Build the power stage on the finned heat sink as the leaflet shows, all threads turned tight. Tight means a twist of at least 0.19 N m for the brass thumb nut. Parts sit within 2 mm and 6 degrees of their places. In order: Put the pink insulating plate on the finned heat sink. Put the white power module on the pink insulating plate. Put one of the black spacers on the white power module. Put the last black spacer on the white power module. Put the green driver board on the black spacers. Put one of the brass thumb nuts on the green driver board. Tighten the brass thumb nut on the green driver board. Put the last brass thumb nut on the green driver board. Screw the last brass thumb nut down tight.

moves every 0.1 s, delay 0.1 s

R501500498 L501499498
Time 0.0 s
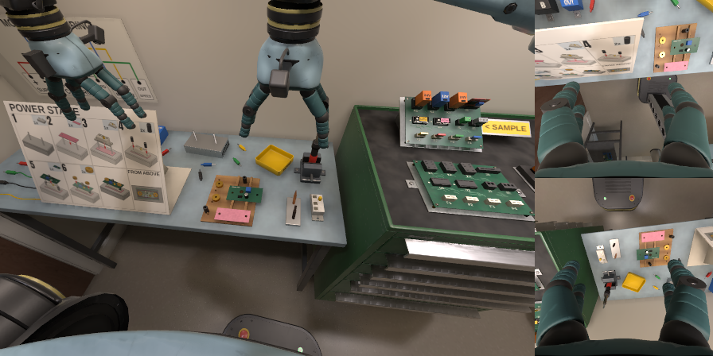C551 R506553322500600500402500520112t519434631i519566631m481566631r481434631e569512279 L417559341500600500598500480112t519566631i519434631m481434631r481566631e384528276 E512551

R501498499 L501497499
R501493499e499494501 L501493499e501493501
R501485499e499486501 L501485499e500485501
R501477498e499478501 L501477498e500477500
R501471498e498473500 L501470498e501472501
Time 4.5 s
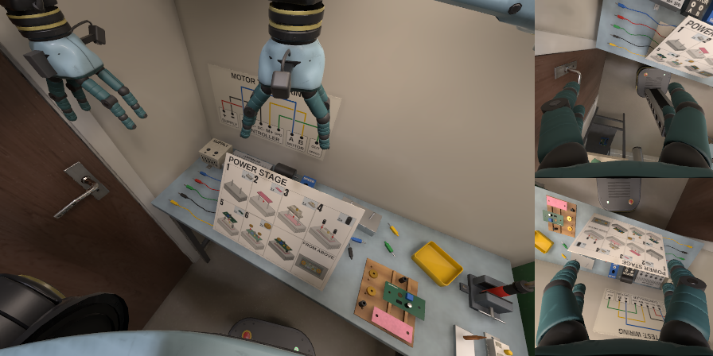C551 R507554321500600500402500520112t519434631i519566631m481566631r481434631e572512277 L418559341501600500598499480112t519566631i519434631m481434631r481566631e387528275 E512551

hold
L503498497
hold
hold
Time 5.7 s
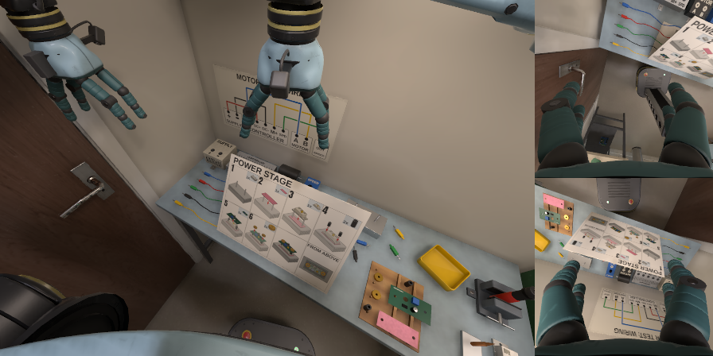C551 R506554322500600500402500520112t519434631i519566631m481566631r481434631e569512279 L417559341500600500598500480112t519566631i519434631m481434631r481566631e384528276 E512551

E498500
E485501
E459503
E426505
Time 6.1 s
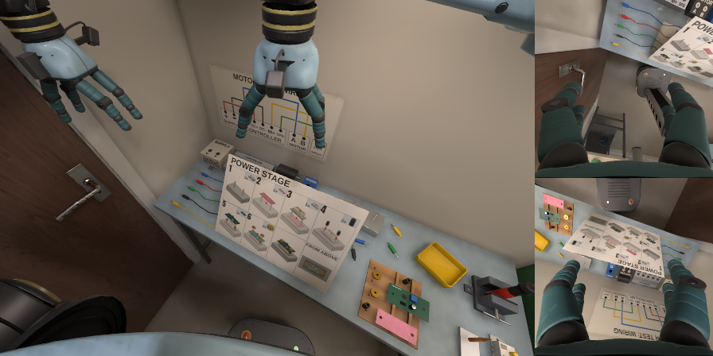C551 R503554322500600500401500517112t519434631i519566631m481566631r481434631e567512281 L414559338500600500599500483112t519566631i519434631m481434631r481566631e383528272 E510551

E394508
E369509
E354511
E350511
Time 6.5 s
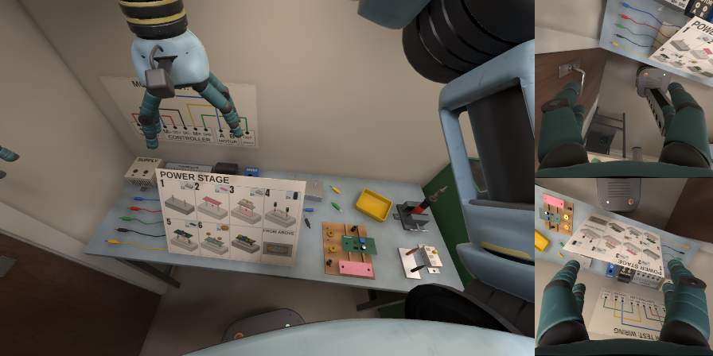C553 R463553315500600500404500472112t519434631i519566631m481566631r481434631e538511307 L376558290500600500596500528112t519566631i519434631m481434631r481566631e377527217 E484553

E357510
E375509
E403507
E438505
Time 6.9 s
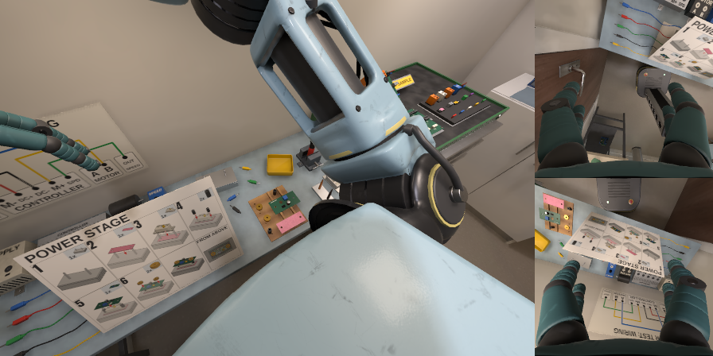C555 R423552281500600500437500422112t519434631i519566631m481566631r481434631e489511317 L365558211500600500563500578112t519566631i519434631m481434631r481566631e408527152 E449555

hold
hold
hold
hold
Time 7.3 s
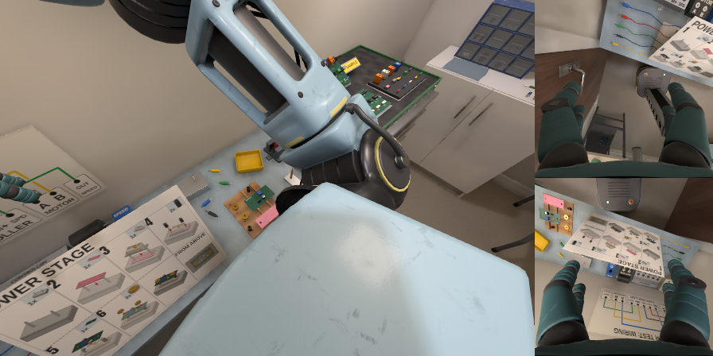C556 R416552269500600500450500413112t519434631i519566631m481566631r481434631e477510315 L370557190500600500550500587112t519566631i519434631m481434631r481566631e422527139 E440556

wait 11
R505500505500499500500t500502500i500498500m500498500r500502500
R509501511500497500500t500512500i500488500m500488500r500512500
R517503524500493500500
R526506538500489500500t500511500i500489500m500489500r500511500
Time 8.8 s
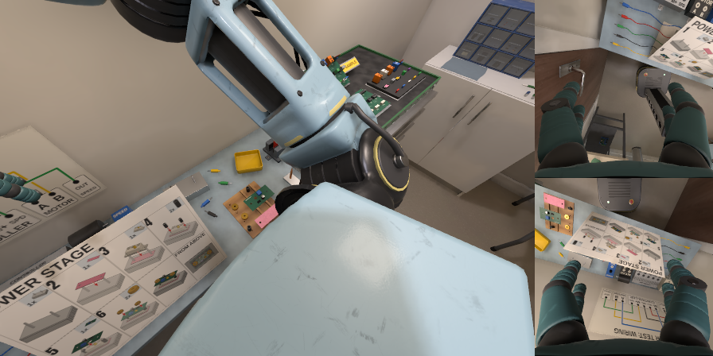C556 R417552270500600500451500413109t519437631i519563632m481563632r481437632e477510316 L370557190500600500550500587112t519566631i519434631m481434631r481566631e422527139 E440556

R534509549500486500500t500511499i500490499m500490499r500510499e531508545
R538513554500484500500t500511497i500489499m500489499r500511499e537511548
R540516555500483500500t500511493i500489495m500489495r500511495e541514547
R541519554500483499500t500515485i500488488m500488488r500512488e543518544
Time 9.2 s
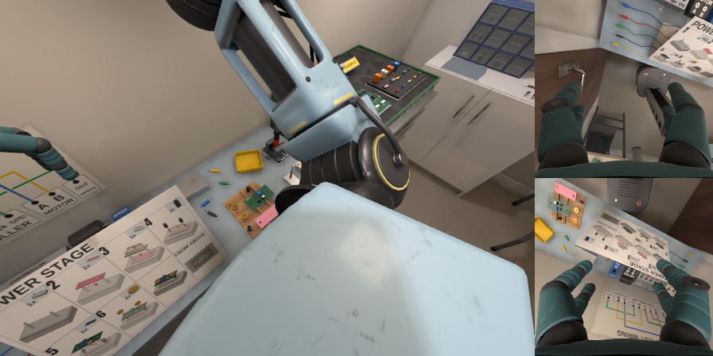C556 R426555283500600500463500407080t519453631i519549631m481549631r481451631e486513329 L370557190500600500550500587112t519566631i519434631m481434631r481566631e422527138 E440556

R541523553500482499500t500515483i500483482m500483482r500517482
R541526552501482499500t500509494i500489494m500489494r500511494
R542529550501482499500t500507498i500485495m500485495r500515495
R542532549501483499500t500502497i500496494m500496494r500504494
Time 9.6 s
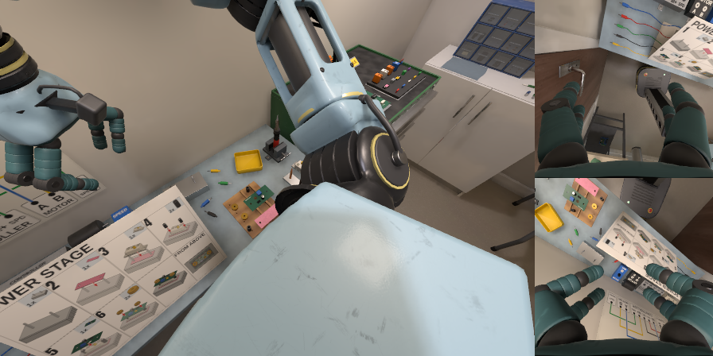C556 R438562300499600499482499402046t519470615i519532618m481532618r481468618e500519343 L370557190500600500550500587112t519566631i519434631m481434631r481566631e422527138 E440556

R542535546500483499500t500507495i500492495m500492495r500508495e552530524
R542538544500483499500t500500496i500502495m500502495r500498495
R542540541500483499500t500504497i500495497m500495497r500505497
R541543538501482499500t500508494i500486491m500486491r500514491
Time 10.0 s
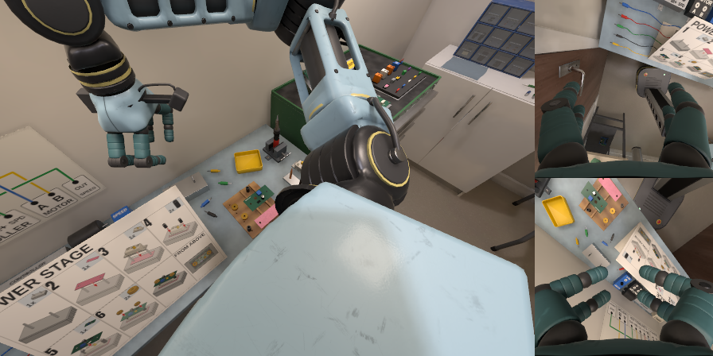C556 R450573315499600499501499400034t519475612i519525614m481525614r481475614e517529352 L370557190500600500550500587112t519566631i519434631m481434631r481566631e421527138 E440556

R540546535501482500500t500498501i500503499m500503499r500497499
R540549532501482500500t500495502
R540551528501483500500i500510503m500510503r500490503
R539553524501483499500
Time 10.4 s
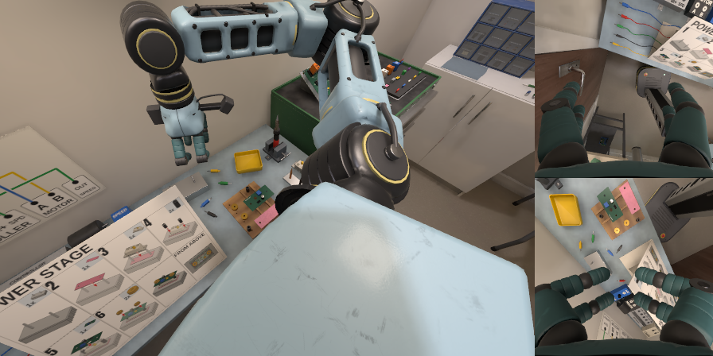C556 R463587327499600499521500402032t519475611i519523611m481523611r481477611e534541354 L370557190500600500550500587112t519566631i519434631m481434631r481566631e421527138 E440556

R538555519500483499500
R537556515500483500500
R536558510501483500500
R535560506501483500500
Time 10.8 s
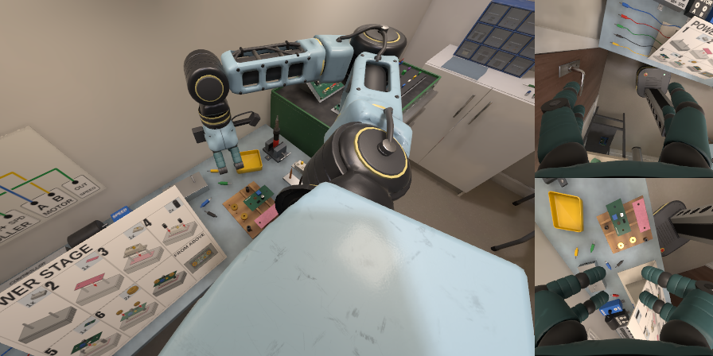C556 R474605334500600499539499408039t519472612i519528612m481528612r481472612e549549351 L370557190500600500550500587112t519566631i519434631m481434631r481566631e421527138 E440556

R533561501501483500500
R531561496500483500500
R529561491500483500500
R528562487500485500500
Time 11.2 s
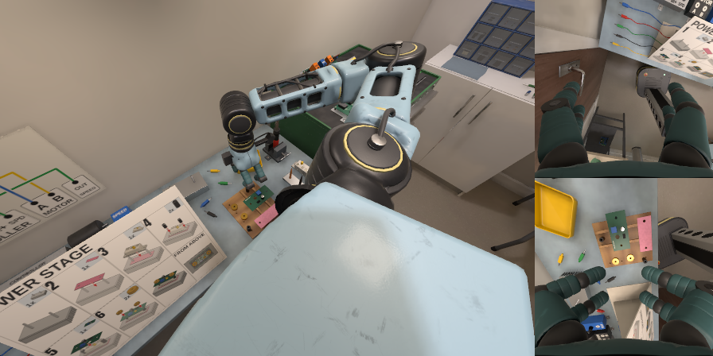C556 R485625335500600500556500417039t519472612i519528612m481528612r481472612e559553347 L370557190500600500550500587112t519566631i519434631m481434631r481566631e421526138 E440556

R526562484501489500500
R524562481
R521560479
R518555478
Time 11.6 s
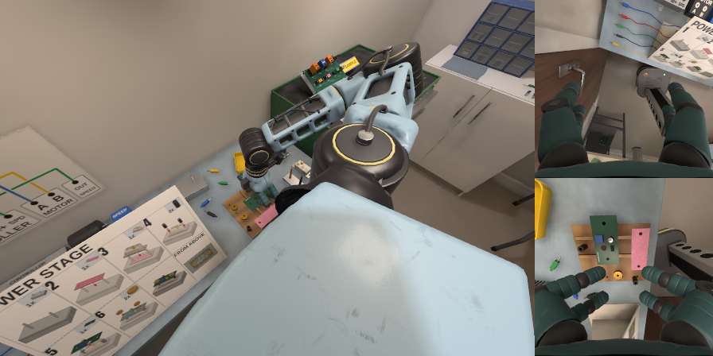C556 R493645331500600500567500425039t519472612i519528612m481528612r481472612e558554347 L370557190500600500550500587112t519566631i519434631m481434631r481566631e421526138 E440556

R514543482
R510529487
R506516492
hold
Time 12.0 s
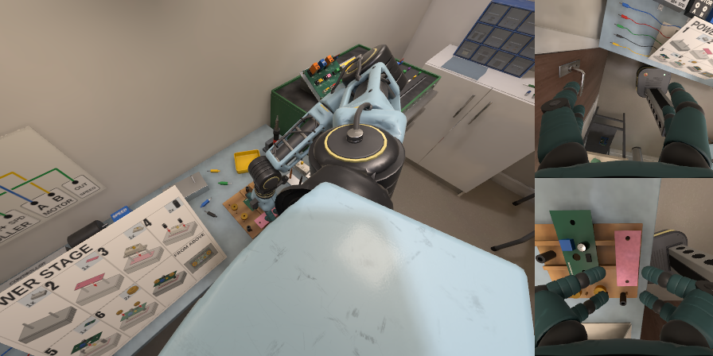C556 R498661325500600500567500426039t519472612i519528612m481528612r481472612e552557350 L370557190500600500550500587112t519566631i519434631m481434631r481566631e421526138 E440556

hold
hold
hold
R502502499
R503505499
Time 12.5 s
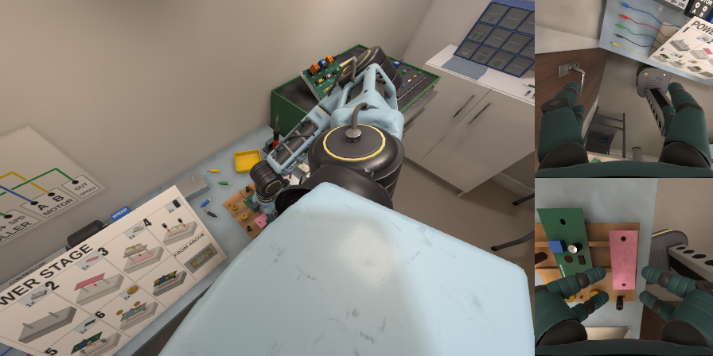C556 R498662325500600500567500426039t519472612i519528612m481528612r481472612e550558350 L370557190500600500550500587112t519566631i519434631m481434631r481566631e421526138 E440556

R503511499
R502516499e492508502
R501520499
R500521499
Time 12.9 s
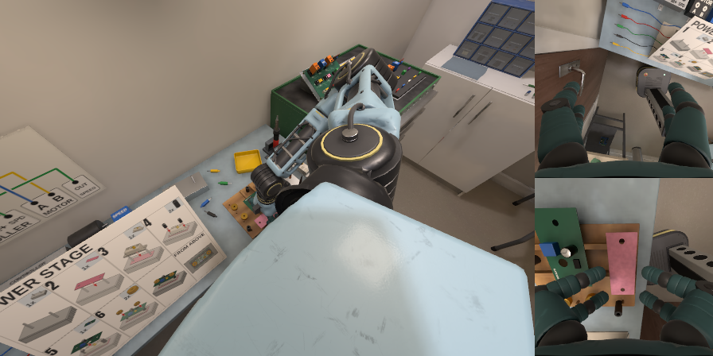C556 R499666324500600500567500426039t519472612i519528612m481528612r481472612e549559351 L370557190500600500550500587112t519566631i519434631m481434631r481566631e421526138 E440556

R501518500
R501515500
R501510500
R501507500
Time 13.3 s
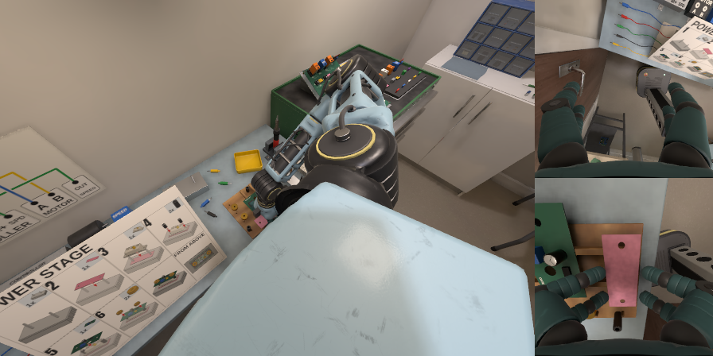C556 R499672324500600500567500426039t519472612i519528612m481528612r481472612e545562352 L370557190500600500550500587112t519566631i519434631m481434631r481566631e421526138 E440556

hold
hold
hold
Rt500503497i500498497m500498497r500502497
hold
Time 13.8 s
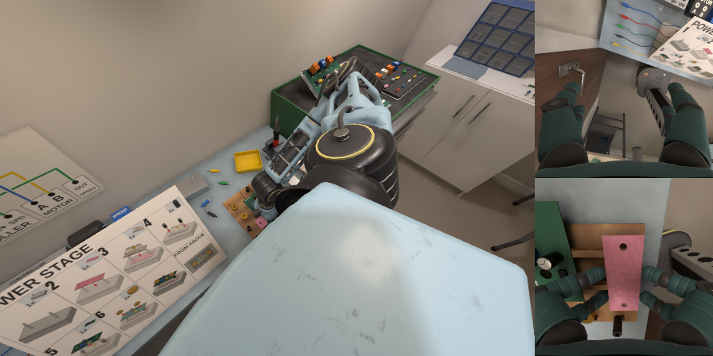C556 R499673324500600500567500426040t519472612i519528612m481528612r481472612e544563352 L370557190500600500550500587112t519566631i519434631m481434631r481566631e421526138 E440556

Ri500497498m500497498r500503498
Rt500501500i500498500m500498500r500502500
Rt500502500i500495499m500496499r500504499
Rm500495499r500505499
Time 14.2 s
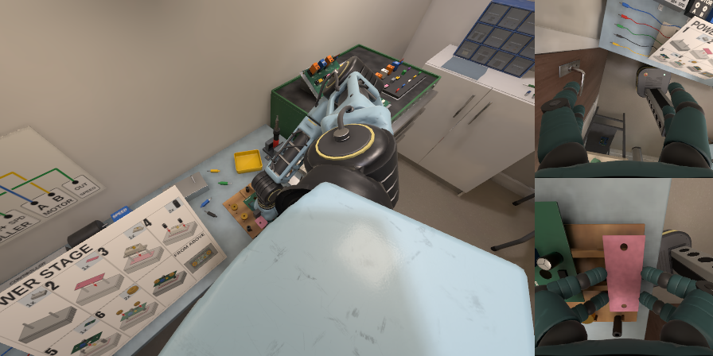C556 R499673324500600500567500426037t519474610i519527611m481527611r481473611e544563352 L370557190500600500550500587112t519566631i519434631m481434631r481566631e421526138 E440556

Rt500503499
hold
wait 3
R501499499
hold
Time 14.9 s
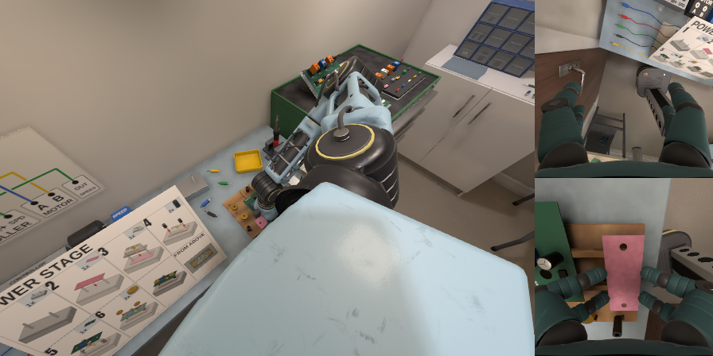C556 R499673324500600500567500426036t519474611i519526611m481526611r481474611e544563352 L370557190500600500550500587112t519566631i519434631m481434631r481566631e421526138 E440556

hold
hold
R501498500
R501495500
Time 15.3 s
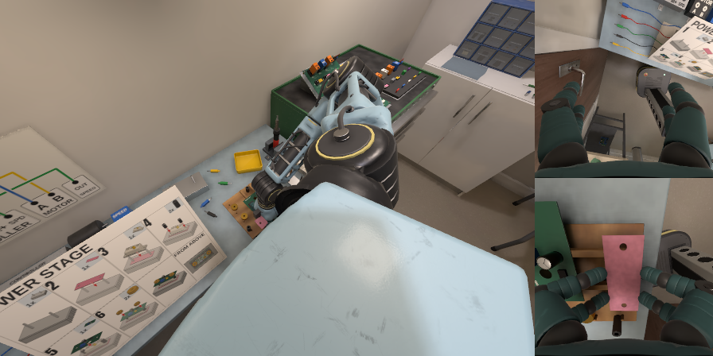C556 R499673324500600500567500426036t519474611i519526611m481526611r481474611e544563352 L370557190500600500550500587112t519566631i519434631m481434631r481566631e421526138 E440556

R501489500
R499483501m500496498
R494479510t500503498i500496497m500496497r500504497
R487476522499501501500t500504497i500496496m500496496r500505496
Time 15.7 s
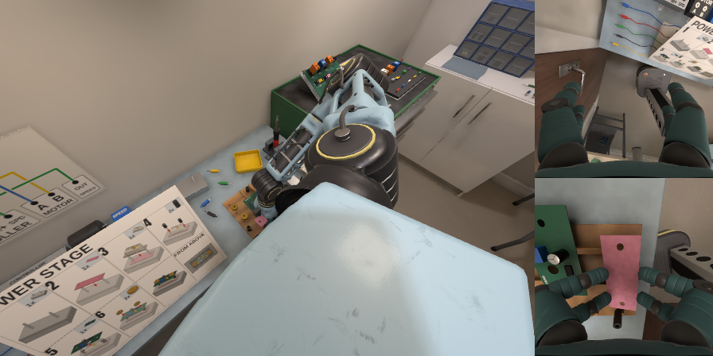C556 R499670325500600500567500426031t519476610i519523610m481523610r481476611e546562351 L370557190500600500550500587112t519566631i519434631m481434631r481566631e421526138 E440556

R477477536i500496497m500496497
R468478548500502500500t500504498
R461479554500502500500
R456479555500503500500
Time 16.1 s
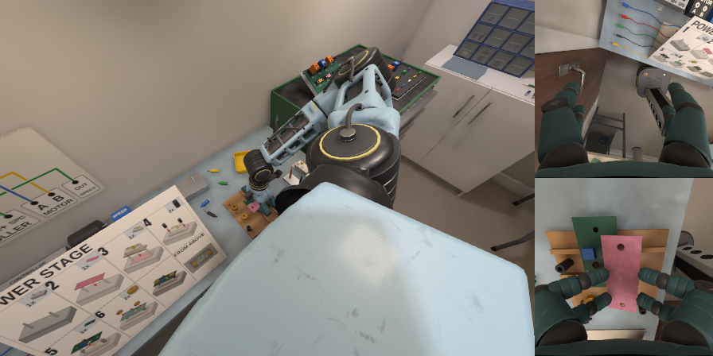C556 R491662336500600500566500425031t519476609i519523609m481523609r481477609e548559351 L370557190500600500550500587112t519566631i519434631m481434631r481566631e421526138 E440556

R451478550500503500500
R444477542500503500500
R438477531501503501500e455502509
R433478521501503501500e446500508
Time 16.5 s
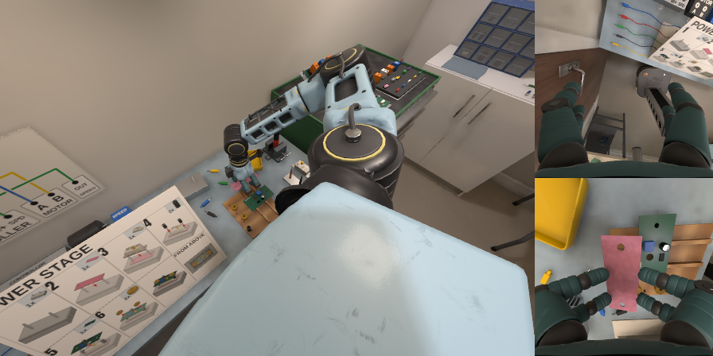C556 R475656352501600499564499423030t519476609i519523609m481523609r481477609e541559353 L370557190500600500550500587112t519566631i519434631m481434631r481566631e421526138 E440556

R430483508501503501500e441504504
R428489497501503500500e436507499
R429494484501503500500e435508494
R431497474500503501500e434510489
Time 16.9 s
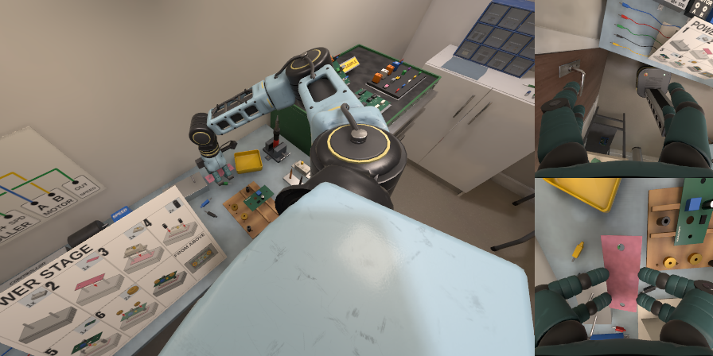C556 R452651355501600499561499421030t519476609i519523609m481523609r481477609e523560355 L370557190500600500550500587112t519566631i519434631m481434631r481566631e421527138 E440556

R435500468501503501500e439509485
R441501467
R455504474501502501500t500504498i500497499m500497499
R471505482500501501500
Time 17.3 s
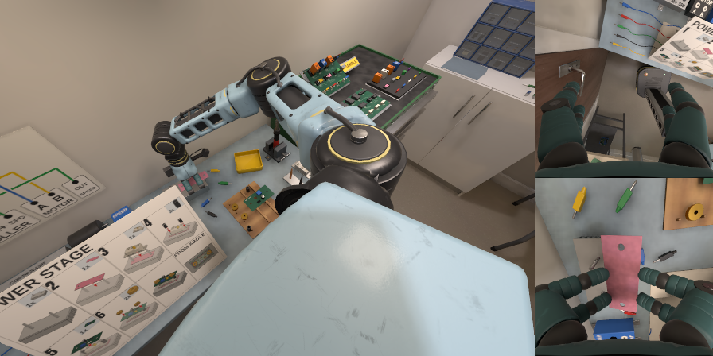C556 R432651346501600500559500419030t519476609i519523609m481523609r481477609e503563351 L370557190500600500550500587112t519566631i519434631m481434631r481566631e422527138 E440556

R485506490
hold
R499503499
R501501500
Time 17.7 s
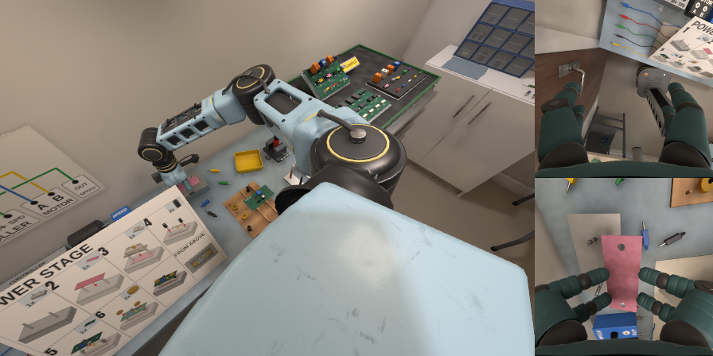C556 R426652342500600500558500419031t519477609i519523609m481523609r481477609e496565348 L370557190500600500550500587112t519566631i519434631m481434631r481566631e422527138 E440556

hold
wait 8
R499500503502500501500
R496500507504500503500
R492501513508500506500
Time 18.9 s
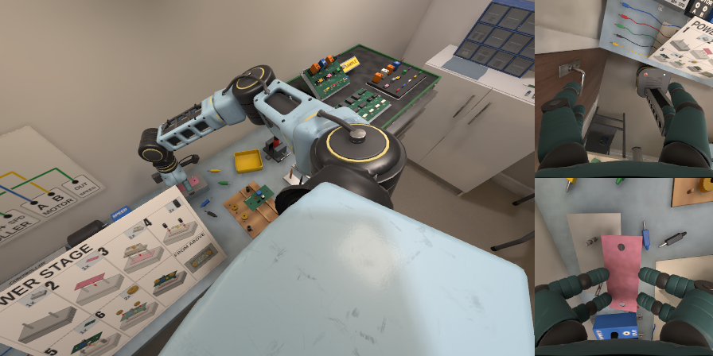C556 R426653342500600500558500419031t519477609i519523609m481523609r481477609e496565347 L370557190500600500550500587112t519566631i519434631m481434631r481566631e422527138 E440556

R488502519511500508500
R487502520512500509500
R488501518511500508500
R492501512508500506500
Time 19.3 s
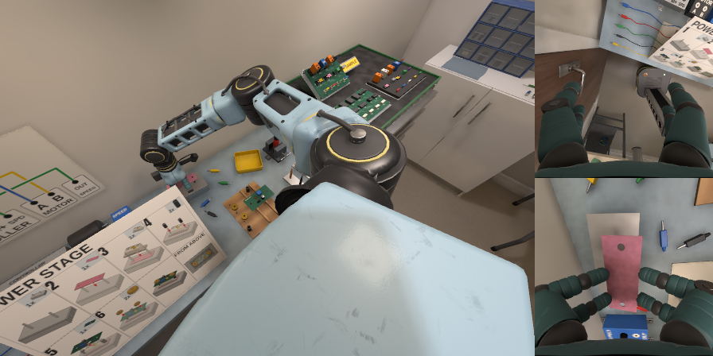C556 R422653348493599510558512419031t519477609i519523609m481523609r481477609e495565347 L370557190500600500550500587112t519566631i519434631m481434631r481566631e422527138 E440556

R496501507
R499502503
R501503501501500501500
R501505500
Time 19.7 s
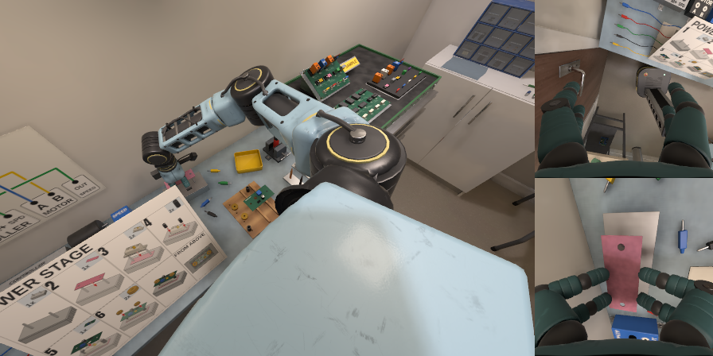C556 R420654351488598517557521420031t519477609i519523609m481523609r481477609e495565347 L370557190500600500550500587112t519566631i519434631m481434631r481566631e422527138 E440556

R501507500
R501508500
R501507500
R501506500
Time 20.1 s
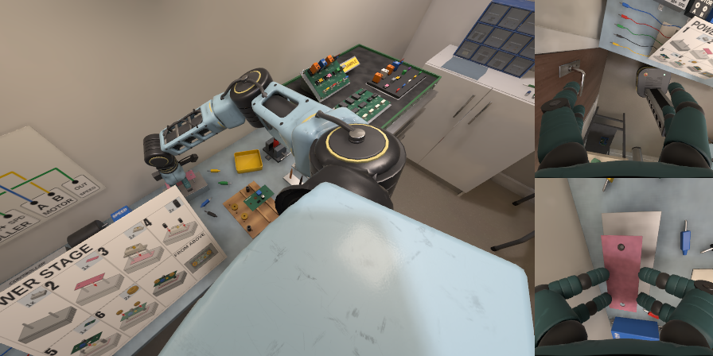C556 R420656351487598517557521421031t519477609i519523609m481523609r481477609e494566347 L370557190500600500550500587112t519566631i519434631m481434631r481566631e422527138 E440556

hold
hold
hold
hold
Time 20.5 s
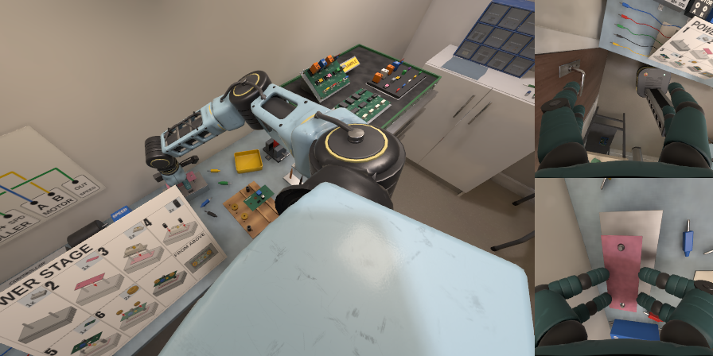C556 R419658351487598517557521421031t519477609i519523609m481523609r481477609e494567346 L370557190500600500550500587112t519566631i519434631m481434631r481566631e422527138 E440556

R501502499
R501506499
R501512500
R501517500
R501520500
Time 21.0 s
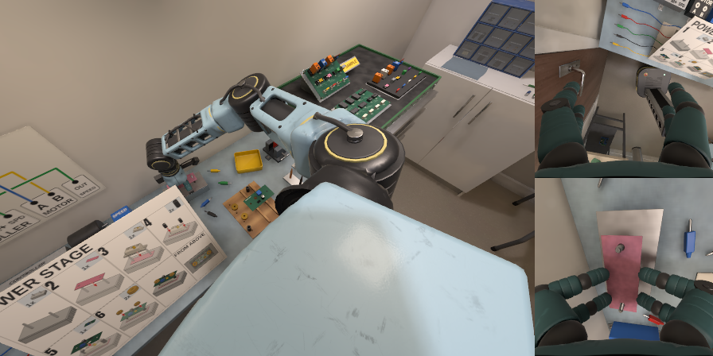C556 R419660351487598517557521420031t519477609i519523609m481523609r481477609e494568346 L370557190500600500550500587112t519566631i519434631m481434631r481566631e422527138 E440556

R502520499
R502516500
R502512500t500503498i500498500m500498500r500504498
R501507500t500501499i500499500m500499500r500501499
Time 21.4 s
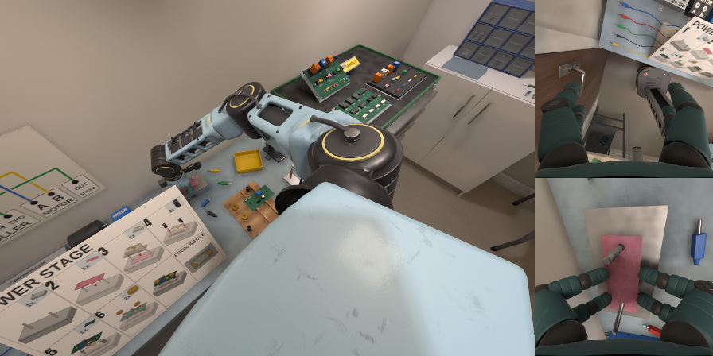C556 R420666351487598517557521421030t519477609i519523608m481523608r481477609e492572344 L370557190500600500550500587112t519566631i519434631m481434631r481566631e422527138 E440556

Rt500499500i500502501m500502501r500499500
Rt500498501i500504502m500503502r500498500
Rt500498502i500505504m500505504r500497502
Rt500497503i500507506m500507506r500497503
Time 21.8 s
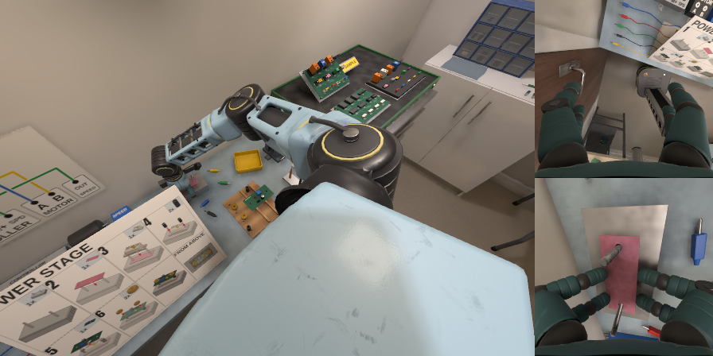C556 R419667351487598517557521421031t519475610i519522607m481522607r481475610e491573344 L370557190500600500550500587112t519566631i519434631m481434631r481566631e421526139 E440556

Rt500498502i500508507m500508507r500498502
Ri500509507m500509507
Ri500510507m500510507
Ri500510507m500510507
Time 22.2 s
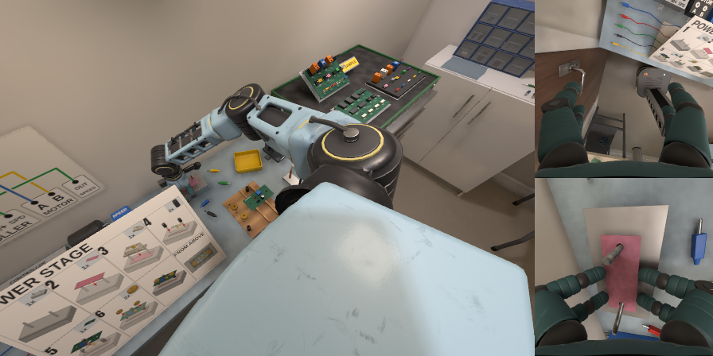C556 R419666352487598517557521421035t519472612i519523608m481523609r481472612e491573344 L370557190500600500550500587112t519566631i519434631m481434631r481566631e421526139 E440556

Ri500511508m500511507
Ri500512508m500512507
Ri500513508m500513507
Rm500513507
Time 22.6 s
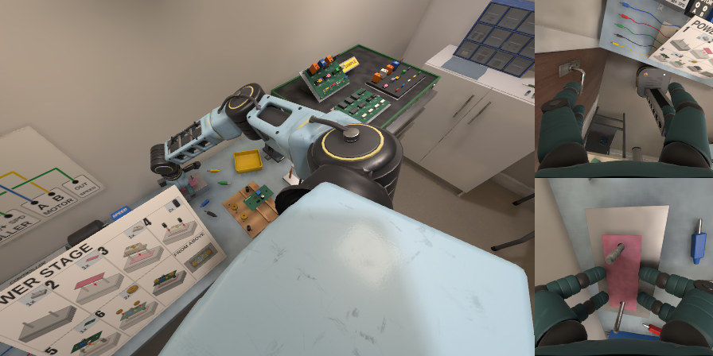C556 R419666352488598516557521420035t519472612i519524610m481524610r481472612e491572344 L370557190500600500550500587112t519566631i519434631m481434631r481566631e421526139 E440556

Ri500514507m500514507
Ri500515507
Ri500515507m500515507
Ri500516507
R502507499m500515506e497499498
R502505499t500494505i500526510m500525510r500493506e498498499
R502502499t500492506i500528510m500528510r500492506
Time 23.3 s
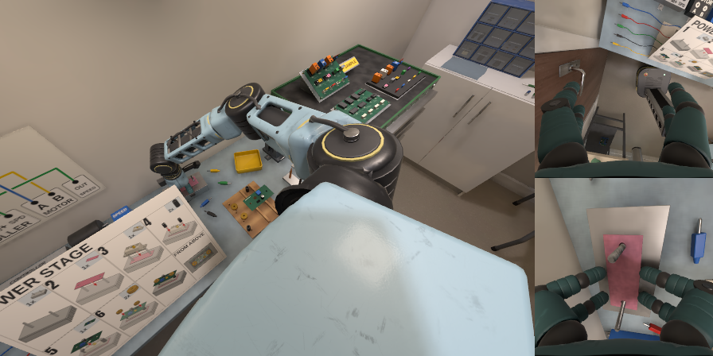C556 R418665352488598516557520420037t519472612i519525612m481526612r481472612e491572344 L370557190500600500550500587112t519566631i519434631m481434631r481566631e421526139 E440556

R503502499i500529509m500528509
R504505498t500497502
Rm500522503
Ri500519502
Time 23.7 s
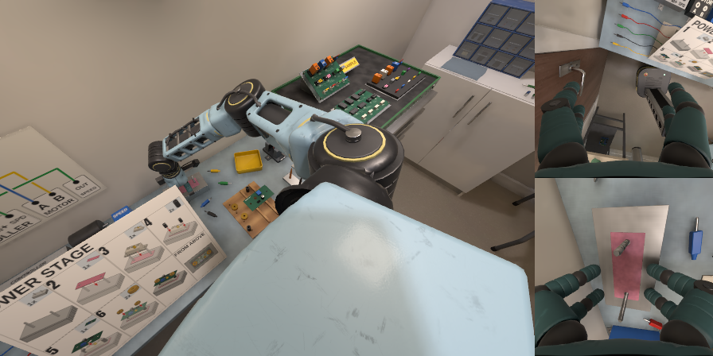C556 R418663352488598516557520420056t519465618i519536619m481537619r481465618e491570345 L370558190500600500550500587112t519566631i519434631m481434631r481566631e421527139 E440556

Rm500516501
Ri500516501m500515501
Ri500515501m500514501
Ri500514500m500513500
Ri500513500m500512500
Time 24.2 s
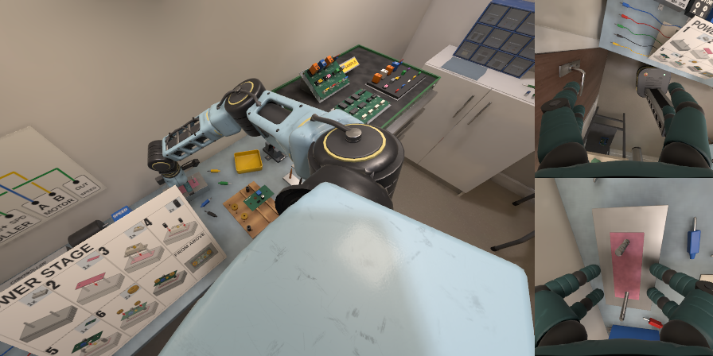C556 R419663352488598515557519420058t519465618i519539620m481539620r481465618e491570344 L370558190500600500550500587112t519566631i519434631m481434631r481566631e421527139 E440556

Rm500511500
Ri500513500
R503509500i500512500m500511500
R503504501m500511500
R503499501i500512500m500510500
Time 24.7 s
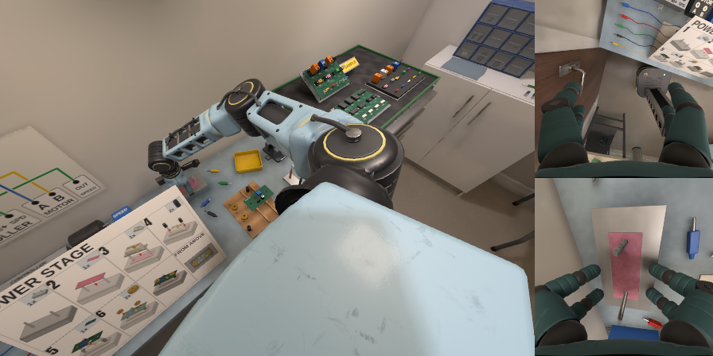C556 R419663352488598515557519420056t519465618i519537619m481538619r481465618e491570345 L370557190500600500550500587112t519566631i519434631m481434631r481566631e421527139 E440556

R503494501
R502491500i500511500m500509500
R502491500i500509499
Ri500499498m500498498
